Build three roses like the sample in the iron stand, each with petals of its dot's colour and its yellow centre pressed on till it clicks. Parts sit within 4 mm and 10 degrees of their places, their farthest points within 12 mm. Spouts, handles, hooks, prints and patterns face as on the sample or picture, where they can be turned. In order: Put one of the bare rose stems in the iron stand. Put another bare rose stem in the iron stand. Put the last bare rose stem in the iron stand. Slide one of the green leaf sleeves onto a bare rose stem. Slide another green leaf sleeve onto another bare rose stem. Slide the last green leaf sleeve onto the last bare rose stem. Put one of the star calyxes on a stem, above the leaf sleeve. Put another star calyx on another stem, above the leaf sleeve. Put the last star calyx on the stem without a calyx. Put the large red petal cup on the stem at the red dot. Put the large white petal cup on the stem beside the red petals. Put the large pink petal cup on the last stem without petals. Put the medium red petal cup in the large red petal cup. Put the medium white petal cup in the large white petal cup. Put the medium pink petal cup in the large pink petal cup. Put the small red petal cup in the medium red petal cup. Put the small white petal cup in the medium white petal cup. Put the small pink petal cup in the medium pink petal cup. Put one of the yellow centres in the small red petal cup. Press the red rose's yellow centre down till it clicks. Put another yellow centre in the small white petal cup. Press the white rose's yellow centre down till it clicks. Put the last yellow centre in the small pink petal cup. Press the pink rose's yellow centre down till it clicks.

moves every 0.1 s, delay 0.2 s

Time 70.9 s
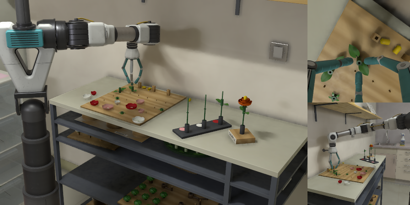C523 R474714839500600500585500447026t500480699i517510700m483510699e496622754

hold
hold
R499498499
hold
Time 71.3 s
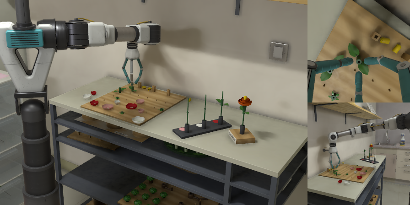C523 R474714838500600500585500447026t500480699i517510700m483510699e497622753

hold
R499502499500501499500
R499506499500502499500
R499511499500503500500
R499512499500503500500
R499511499
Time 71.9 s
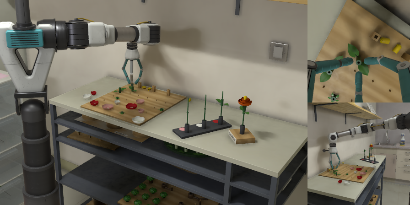C523 R474716839500600500584500445026t500480699i517510700m483510699e496623754

R499508499
R499505499
hold
hold
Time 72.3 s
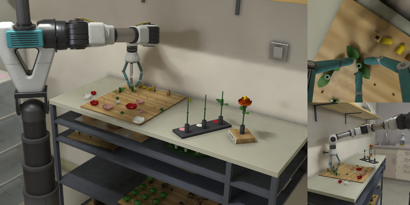C523 R474720839500600500583500444026t500480699i517510700m483510699e495624754

hold
Ri498499500m501499500
Rt500504500i495497500m504498500
hold
Rt500504501i495497500m504498501
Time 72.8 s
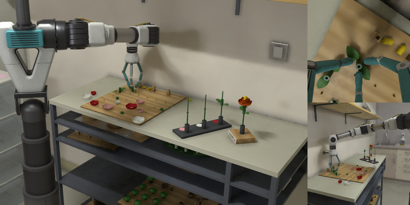C523 R474720839500600500583500444023t500481699i515508700m484509699e495624754

Rt500504501i495497500m504498501
Rt500505500i495497500m504497500
Rt500506500i495497500m506496500
Rt500501499i499499499m502499499
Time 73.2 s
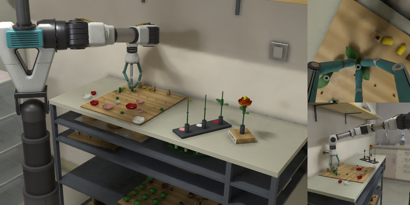C523 R474720839500600500583500444010t500487700i508505700m489506700e495624754

Rt500505498i494496497m507496497
Rt500509496i488493494m512493494
Rt500512496i485492494m515491494
Rm514491494
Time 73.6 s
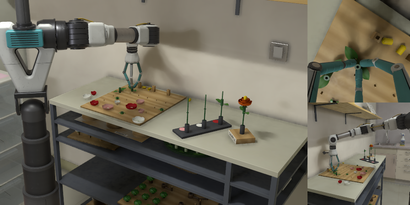C523 R474720839500600500583500444008t500488699i507504699m491506700e495624754

Ri487492494
hold
Rm513491494
hold
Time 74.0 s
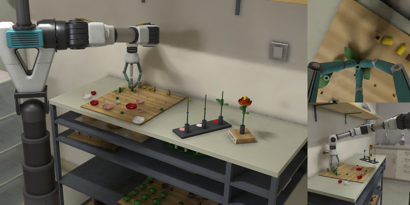C523 R474720839500600500583500444007t500489699i506504699m491506699e495624754

hold
R499492498
R500486497
R504481492
R510480484500501500500
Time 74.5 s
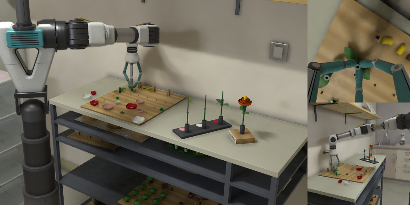C523 R474718838500600500583500444007t500489699i506504699m491506699e496624754

R519479471i488491494m513490494
R528479459
R534479449
R537480445
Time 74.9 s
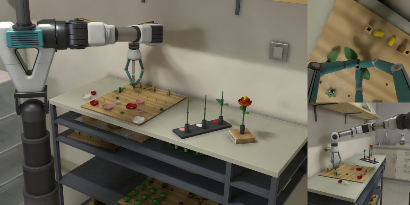C523 R479712831500600500582500443007t500488699i506504699m491505699e502620746

R538479443500501500500
R538479444
R538479443
R538480443499501500500i489491495
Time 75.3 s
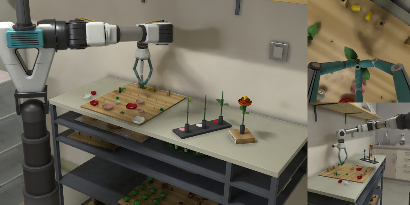C523 R492706813501600501582500443007t500488699i506504699m491505699e513614727

R538480443
R538479443e511484442
R538479443
R538479443500501501500
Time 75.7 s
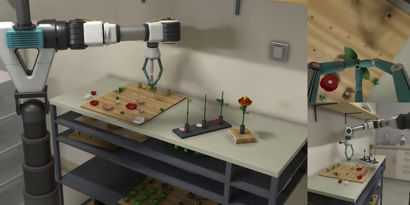C523 R507699792501600501581500442007t500488699i507504699m491505699e518608707

R538480443
R539479443
R538479443499501500500
R538479443e492488449
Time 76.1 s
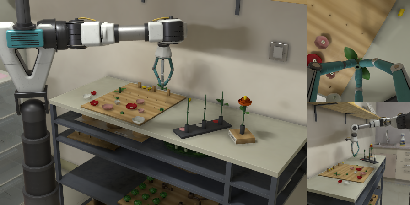C523 R519693776500600501581500441007t500488699i507503699m491505699e519602687

R538480444e490490451
R538480444e489493455
R539480444e488493458
R539479444499501500500e487494461
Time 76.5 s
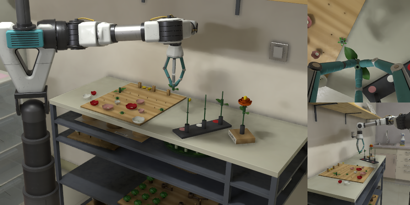C523 R532687757500600500580500441007t500488699i507503699m491505699e516598670

R539479444e486494463
R538480444e486496467
R537480445500501499500
R535481448m512490494
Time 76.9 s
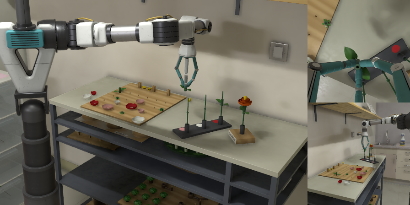C523 R546680739500600500580500440007t500488699i507503699m491505699e511596656

R531483454
R526485462499501500500
R519489472
R513492481
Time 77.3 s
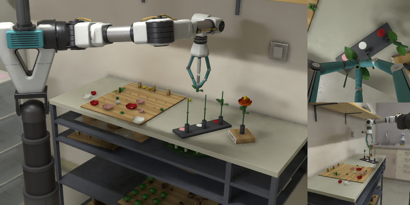C523 R557675722500600500579500439007t500488699i507503699m491505699e506594648

R506495490
hold
hold
hold
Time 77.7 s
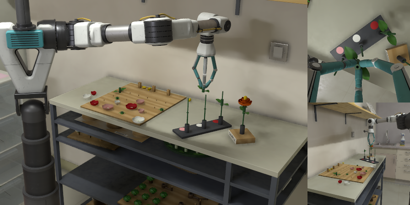C523 R561673717500600500579500439007t500488699i507503699m491505699e505593646

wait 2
R498499502
R498499503
R498499503
R498499503
hold
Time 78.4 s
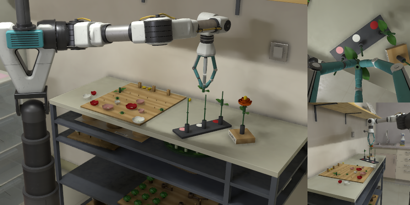C523 R561673718500600500579500439007t500488699i507503699m491505699e505593646

hold
hold
R501501502501499500500e505509505
R505503503501498500500
R507505504500497500500
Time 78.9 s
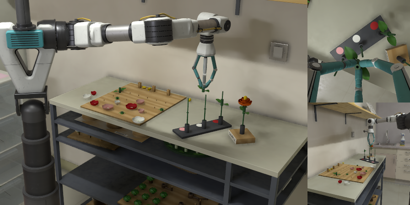C523 R561673718500600500579500439007t500488699i507503699m491505699e506593647

R508505504500497500500
R505505504
R502504502
R499504501
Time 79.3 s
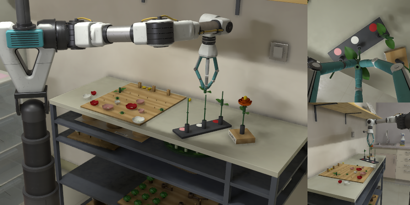C523 R564675719500600500581500441007t500488699i507503699m491505699e507595648

R498505501
R498505501
R499507501
R499509500
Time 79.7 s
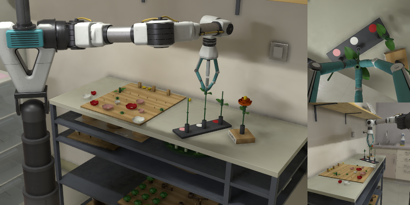C523 R564677719500600500581500442007t500488699i507503699m491505699e507596649

R499513500
R498516500
R498518501
R498521501
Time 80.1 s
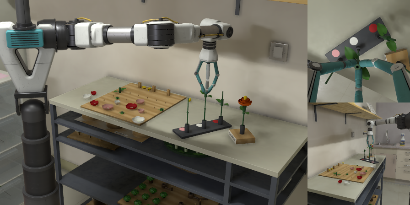C523 R564682719500600500581500442007t500488699i507503699m491505699e508597649

R499522501
R499521501e505513507
R499519501e505514507
R498516501
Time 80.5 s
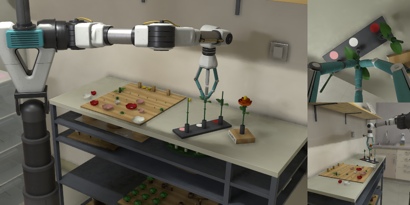C523 R564690719500600500581500442007t500488699i507503699m491505699e508599650

R498513500
hold
R498503500
hold
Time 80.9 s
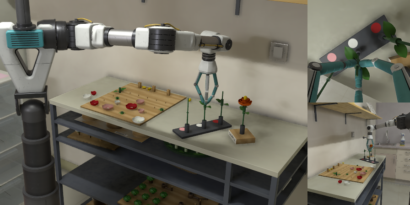C523 R564694719500600500581500442007t500488699i507503699m491505699e509602650

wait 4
R499498500
hold
hold
Rt500506498i494496498m506495498
Rt500499500i500500501m500500501
Ri501500500m499500500
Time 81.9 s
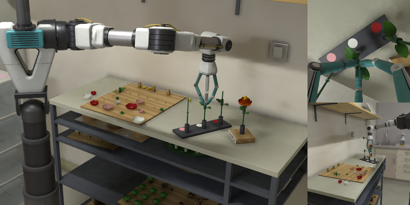C523 R564694719500600501581500442007t500488699i507504699m491505699e509602650

Rt500499500i501501499m499501499
Rt500498500i502501499m498501499
Rt500497500i502501500m498501500
Rt500494500i507504500m495503500
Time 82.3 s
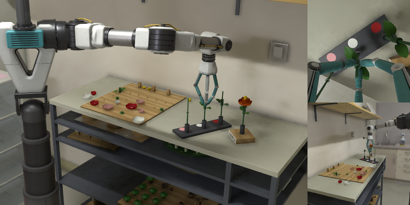C523 R564694719500600500581500442011t500486699i509505699m489506700e508602650

Rt500497500
Ri505503500
hold
hold
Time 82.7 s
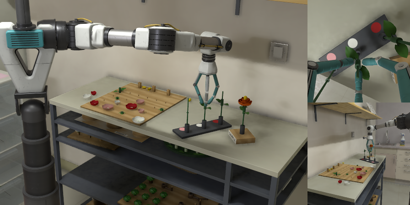C523 R564694719500600500581500442023t500481699i515508699m484509699e508602650

hold
R498492500t500499500i501501500m499501500
R497487501
R492485504500501500500t500499500
R484488509500503500500
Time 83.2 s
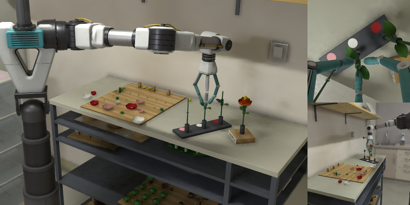C523 R564693719500600500581500442026t500481699i517510699m483510699e508601649

R471495518500507500500
R458501525500510500500e502499504
R448506532500512500500e504500508
R442508534500513500500e506502512
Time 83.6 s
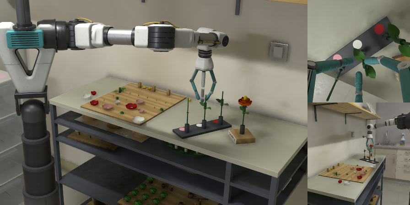C523 R556691724500600501577500437027t500480699i517510699m483510699e508599649

R440509536500514500500e507500514
R439509536500515500500e509503518
R439509536500515500500
R439510537500514501500
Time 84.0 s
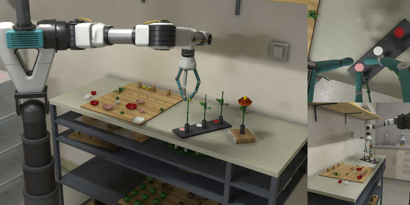C523 R537694735501600500566500425027t500480699i517510699m483510699e509598652

R440510538500514501500
R441510539500514501500e514506536
R443510541500515500500e515510542
R444510543500515500500e515512547
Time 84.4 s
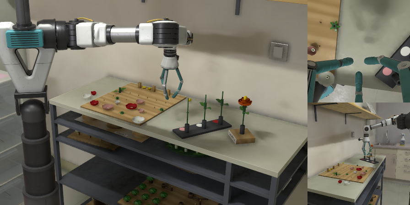C523 R518698747500600500553500415027t500480699i517510699m483510699e513599662

R447509546500515500500e514512555
R449510548500514500500e512513559
R451510550500514500500
R453510552501514500500
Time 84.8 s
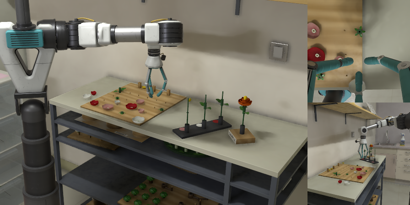C523 R500701762501600500538499408027t500480699i517510699m483510699e518603679

R456510554501515500500
R459510555501515500500
R461509557500514500500
R463509558500514500500
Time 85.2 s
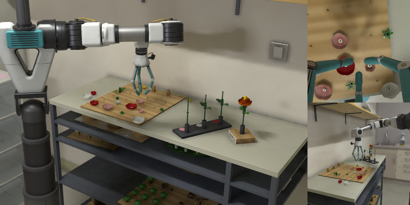C523 R485705780501600500522500403027t500480699i517510699m483510699e519608701

R465509559500514500500
R466509560501514500500
R467509560501514500500e477512562
R467509560501514500500
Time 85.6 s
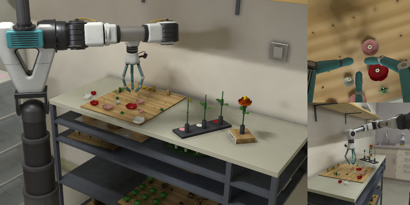C523 R472709803500600499504499400027t500480699i517510699m483510699e514614724

R469508559501514500500
R470508556501514500500
R474507548501512500500
R477506540501510500500
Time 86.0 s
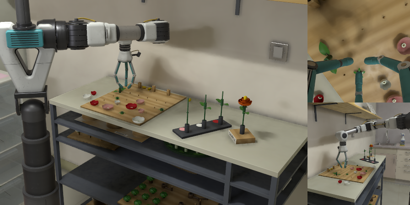C523 R463712820500600499490499401027t500480699i517510699m483510699e504617744

R483504529501507499500
R488502520501505499500
R493500510
R497499504501501500500
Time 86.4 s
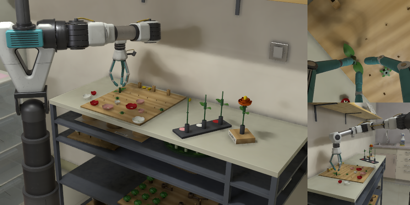C523 R457714832500600499480499402027t500480699i517510699m483510699e496620755

hold
hold
hold
hold
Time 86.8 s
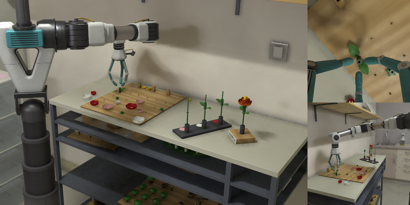C523 R456714833500600500479500402027t500480699i517510699m483510699e495620756

hold
hold
R500498497
hold
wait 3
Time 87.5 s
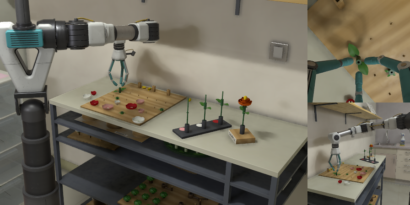C523 R456714833500600500479500402027t500480699i517510699m483510699e495620755

R499503499500502500500
R499507499500503500500
R499511499500504500500
R499512499500504500500
R499511499
R499508499
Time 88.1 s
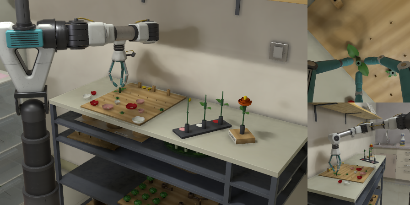C523 R456717833500600500476500403027t500480699i517510699m483510699e495622756

R498504499
hold
hold
R499499498
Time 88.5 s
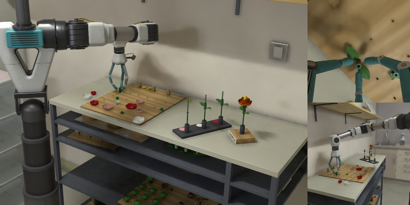C523 R456720833500600500474500403027t500480699i517510699m483510699e494623756

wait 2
Rt500505500i496498500m504497500
hold
Rt500505500m504497500
Rt500505500i496498500m504498500
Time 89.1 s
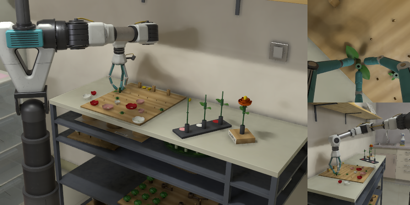C523 R456720833500600500475500403019t500485699i514508699m486508699e494623756

Rt500505500m504498500
Rt500505500i496498500m504498500
Rt500505500i496498500m504497500
Rt500502499i498498499m503498499
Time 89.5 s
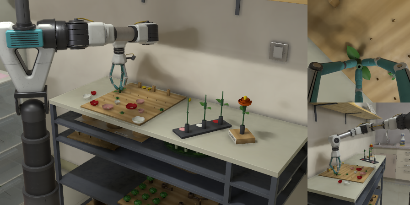C523 R456720833500600500475500403010t500490700i511507700m490506700e494623756

Rt500506497i493495497m509495496
Rt500510496i488492495m514492494
Rt500511496i486493495m514492494
Rm514491494
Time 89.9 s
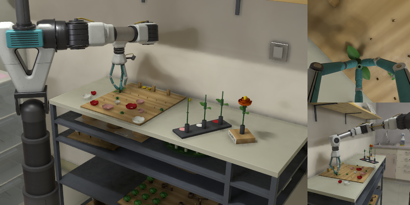C523 R456720833500600500475500403008t500491699i510505699m491506700e494623756

Ri487494495
hold
hold
R499492499
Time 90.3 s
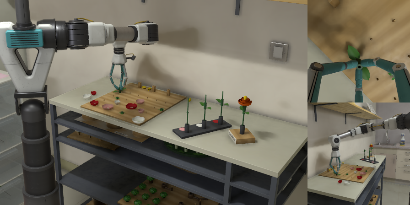C523 R456720833500600500475500403007t500492699i509505699m491506700e494623756

R500486498
R504481492501497500500
R509480483501494500500
R519480469500490500500
R526479457500487500500
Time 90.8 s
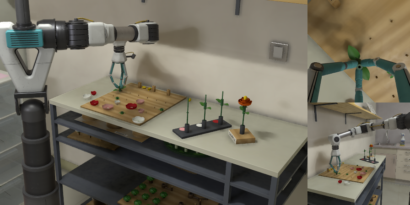C523 R457717832500600500476500403007t500492699i509505699m491506700e497621754

R533479447499485500500
R535479442500484500500
R536480440499483500500
R536480440499483500500
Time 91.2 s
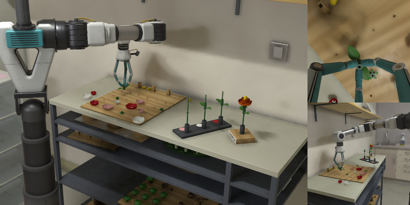C523 R466710819500600501491501400007t500492699i509505699m491506700e507616738

R536479441499483500500
R536479441499483500500t500509497i487495495
R537479441500483500500
R537479441500482500500e511486431
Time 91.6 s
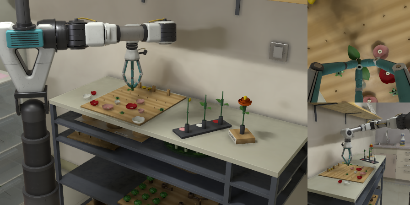C523 R478704799500600501510500401007t500492699i509506699m491506700e516611717

R537479441499483500500e507489428
R536479440499483500500
R536480440499483500500
R536480440499482500500
